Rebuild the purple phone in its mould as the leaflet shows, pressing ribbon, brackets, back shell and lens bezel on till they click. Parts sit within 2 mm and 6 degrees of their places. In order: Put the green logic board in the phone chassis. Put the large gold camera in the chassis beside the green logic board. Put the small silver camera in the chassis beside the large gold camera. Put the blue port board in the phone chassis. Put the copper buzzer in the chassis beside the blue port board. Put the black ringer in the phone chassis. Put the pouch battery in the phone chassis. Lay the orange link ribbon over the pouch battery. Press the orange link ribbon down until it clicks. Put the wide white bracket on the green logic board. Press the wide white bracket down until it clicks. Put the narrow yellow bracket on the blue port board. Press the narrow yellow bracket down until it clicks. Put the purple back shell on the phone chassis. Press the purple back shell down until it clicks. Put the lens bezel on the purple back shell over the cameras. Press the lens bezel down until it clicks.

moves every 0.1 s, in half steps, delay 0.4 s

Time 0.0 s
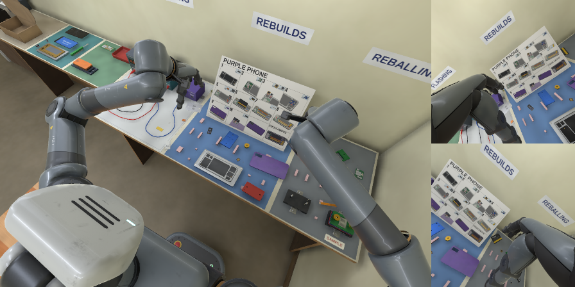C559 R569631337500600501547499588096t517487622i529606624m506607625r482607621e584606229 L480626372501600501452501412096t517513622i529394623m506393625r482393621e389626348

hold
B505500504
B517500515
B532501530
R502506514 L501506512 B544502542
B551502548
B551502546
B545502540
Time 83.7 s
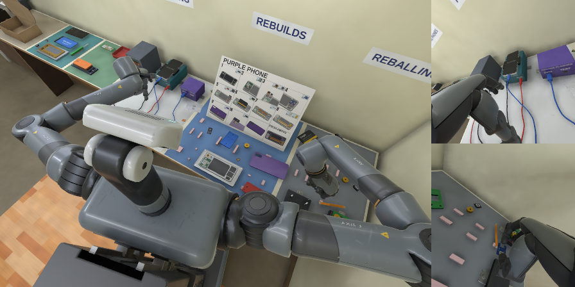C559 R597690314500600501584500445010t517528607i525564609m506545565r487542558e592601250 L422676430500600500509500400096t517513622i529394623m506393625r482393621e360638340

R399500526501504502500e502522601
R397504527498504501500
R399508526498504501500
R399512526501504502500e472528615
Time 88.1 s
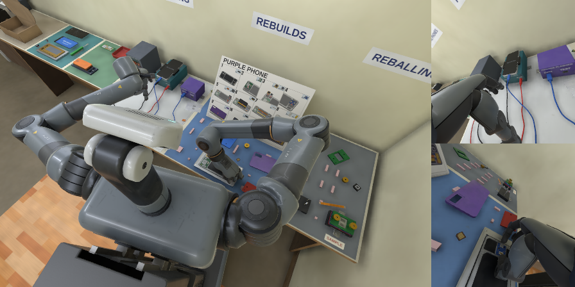C559 R517708334500600500576500435013t517526607i526567609m506544573r487540565e570623329 L422676430500600500509500400096t517513622i529394623m506393625r482393621e360638340

hold
R500496500t501502500i500498500
R500494500t501505500i500495500
R502494499
Ri500495500
Ri500495500
R499500498t499501500i499495500
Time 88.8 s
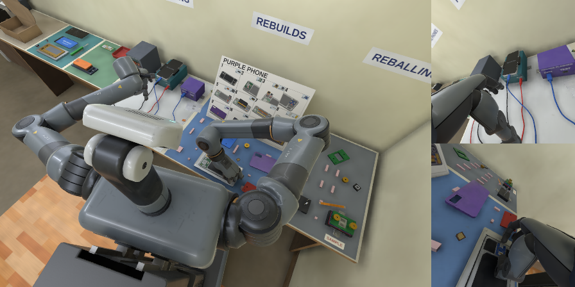C559 R517708334500600500576500435012t517526607i526566609m506544575r487540567e570623329 L422676430500600500509500400096t517513622i529394623m506393625r482393621e360638340

Rt499502500i499495500
Rt500502500i500495500
R499502498t500504500i499495500
R499504498t500504500i499495500
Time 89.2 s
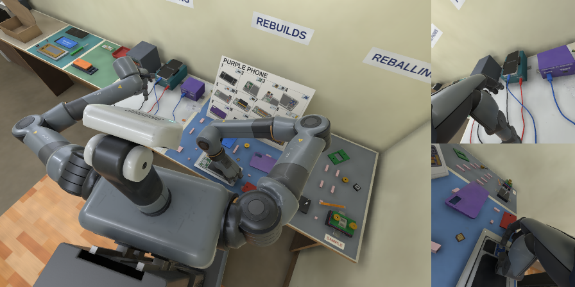C559 R517707334500600500576500435005t518531607i525560609m506544575r487540567e570623329 L422676430500600500509500400096t517513622i529394623m506393625r482393621e360638340

R500508500t500504500i500496500
R500510500t500504500
R500508500t500504500
Rt500504500
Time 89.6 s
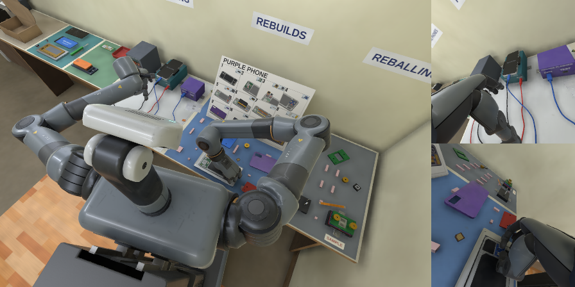C559 R517708334500600500576500435000t517533608i525554609m506544575r487540567e570623329 L422676430500600500509500400096t517513622i529394623m506393625r482393621e360638340

hold
Rt500504500
Rt500499500i500499500
Rt501501499i500498499m500500498r500501498
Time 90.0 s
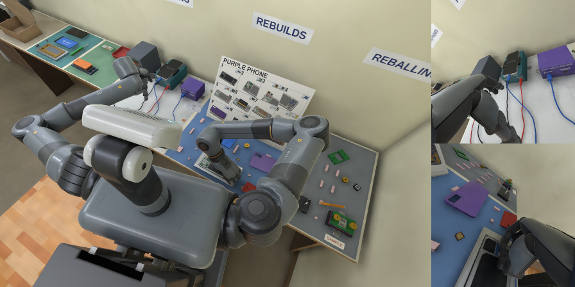C559 R517709334500600500576500435000t517538607i524550609m506544575r487540567e570623329 L421675430500600500509500400096t517513622i529394623m506393625r482393621e360638340

Rm500500497r500500497
hold
Rm500500497r500500497
R501506502m500500497
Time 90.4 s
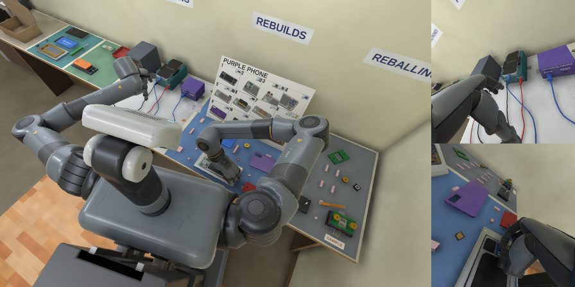C559 R517709334500600500576500435000t517539607i524550608m506544574r487540566e570623329 L421676430500600500509500400096t517513622i529394623m506393625r482393621e360638340

Rr500501498
R501506502500498500500
R501508504
hold
R501508502i500498500
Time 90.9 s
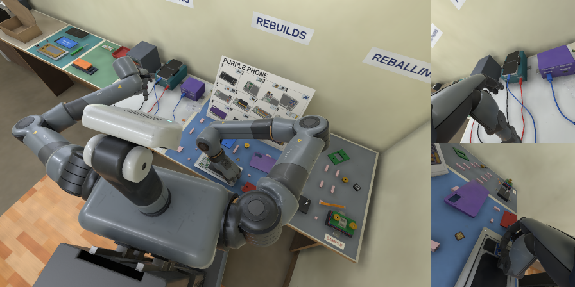C559 R517709334500600500576500435000t517539606i524550608m506544570r487540563e570624329 L421676430500600500509500400096t517513622i529394623m506393625r482393621e360638340

hold
R502508501
hold
hold
hold
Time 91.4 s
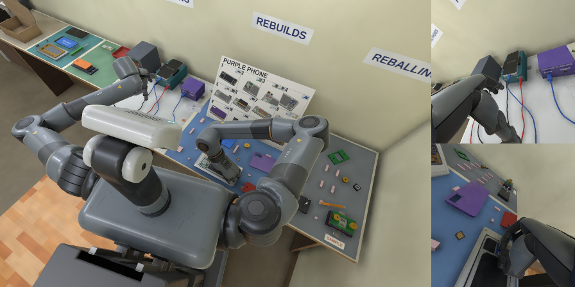C559 R517709334500600500577500436000t517539606i524550608m506544569r487541562e569624329 L421675430500600500509500400096t517513622i529394623m506393625r482393621e360638340

hold
R501502502t500500501i500500501
R501496502t500497501i500505501m500500502r500500502
R501492502t500493501i501511501m500500505r500499504
R502492501t500492501i501512500m500500506r500499505
R502494499t500494500m500500504
R500496500t500497500
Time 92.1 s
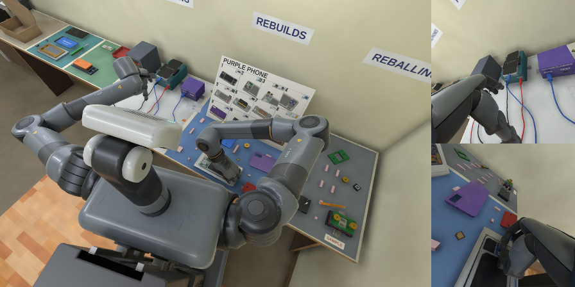C559 R517709334500600500577500436000t517538607i524550608m506544569r487541562e569623329 L421676430500600500509500400096t517513622i529394623m506393625r482393621e360638340

hold
hold
hold
hold
